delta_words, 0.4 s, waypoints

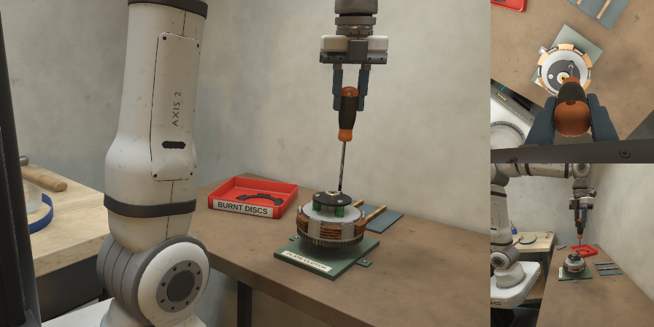R 192 94 773, 0 100 1, 100 0 -4, 31. Camera 384, 0 26 96, 100 -2 0

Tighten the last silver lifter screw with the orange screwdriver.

R left 4 down 4 cw 58 close 31
